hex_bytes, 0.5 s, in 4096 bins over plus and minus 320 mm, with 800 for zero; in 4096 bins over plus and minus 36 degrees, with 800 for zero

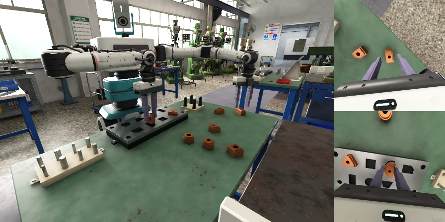R -82 284 668, 0 100 0, -68 0 -74, 37. L 430 305 862, 0 100 0, 99 0 15, 60. Base. Camera 1184, -1 36 93, 100 2 0

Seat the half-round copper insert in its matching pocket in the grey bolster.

802800834800800800C9D8057FD8218008008009F0800800800
